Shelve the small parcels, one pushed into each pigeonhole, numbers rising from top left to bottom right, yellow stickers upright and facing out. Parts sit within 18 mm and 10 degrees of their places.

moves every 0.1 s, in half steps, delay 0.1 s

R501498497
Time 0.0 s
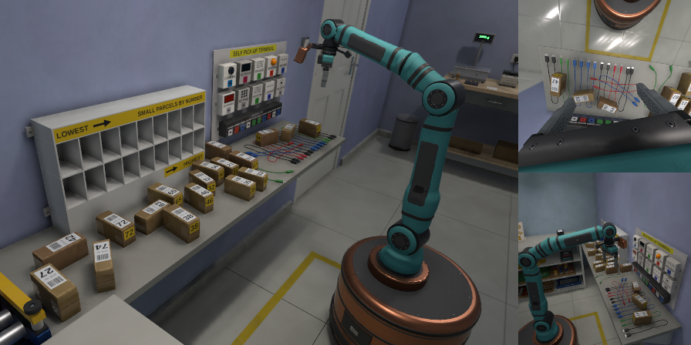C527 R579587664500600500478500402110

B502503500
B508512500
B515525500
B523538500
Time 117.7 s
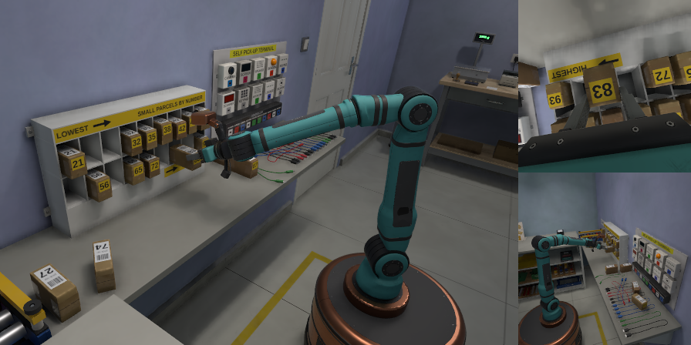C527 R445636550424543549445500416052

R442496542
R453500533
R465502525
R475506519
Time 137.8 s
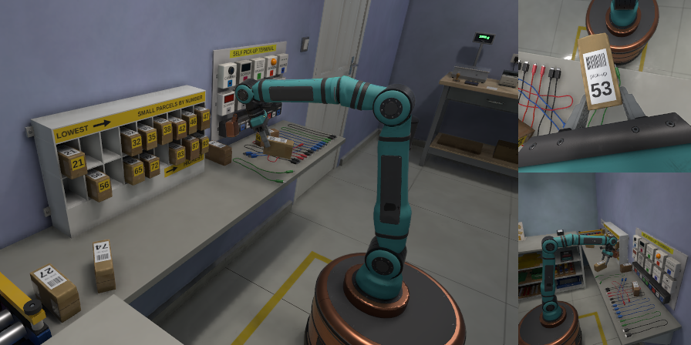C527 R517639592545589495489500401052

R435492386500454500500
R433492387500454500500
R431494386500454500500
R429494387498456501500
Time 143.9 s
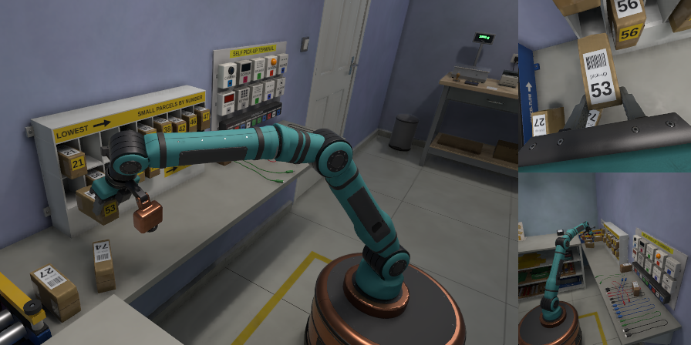C527 R401638459458587528555500584052

R432496550
R433496547
R442496542
R448498537
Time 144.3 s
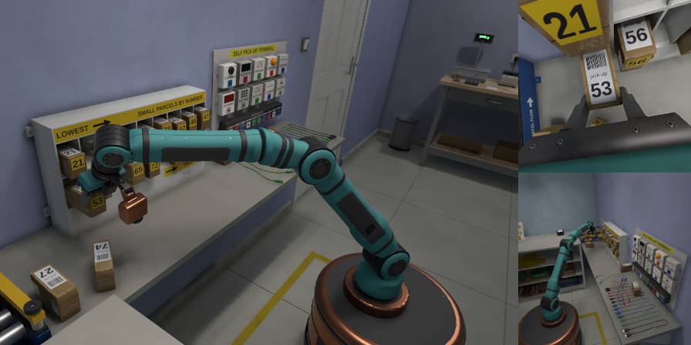C527 R389638467459587527555500584052

R460500530
R469502524
R479506517
R486504512
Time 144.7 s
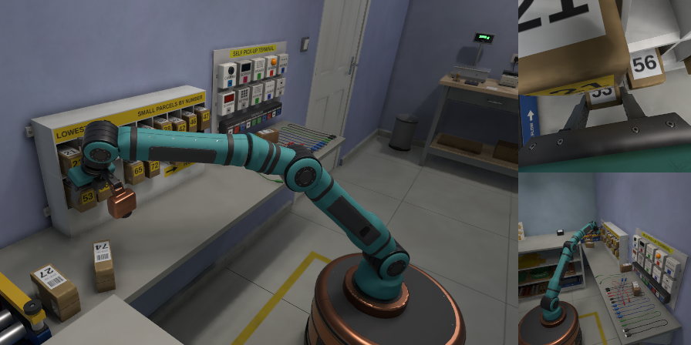C527 R382639472458587528555500583052

hold
hold
hold
R503498501500500500510
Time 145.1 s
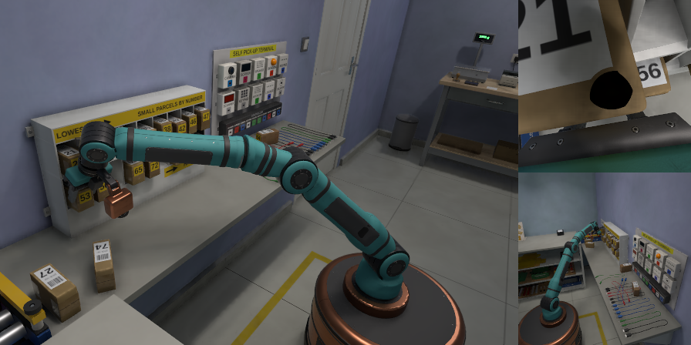C527 R380640473458587528555500583052

R503498501500500500505
hold
hold
hold
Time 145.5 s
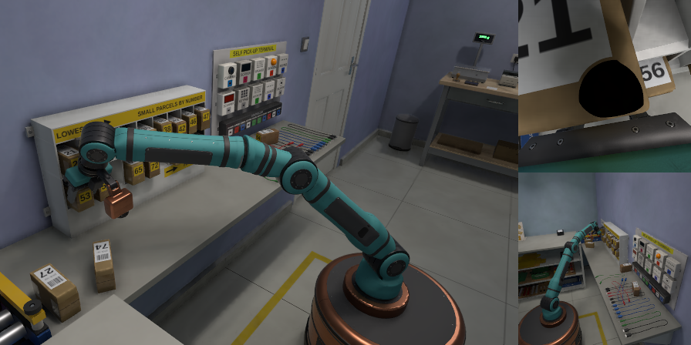C527 R380640473458587528555500583057

hold
R504496500
R511496495
R520496490
R530494483
R537496480
R536496478
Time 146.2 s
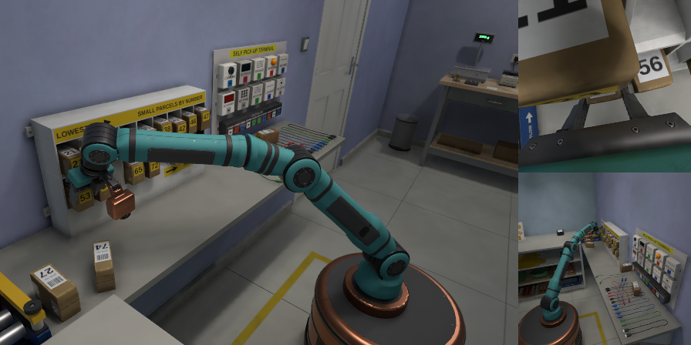C527 R383640471458587528555500583057

R534496482
R521498489
hold
hold
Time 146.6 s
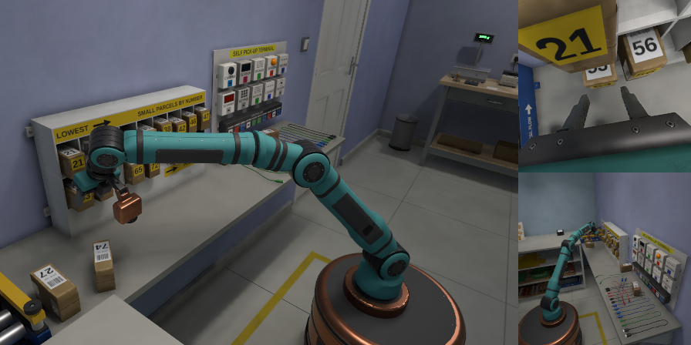C527 R388640468458586528555500583057

hold
R503496501500500500496
hold
R503496501500500500496
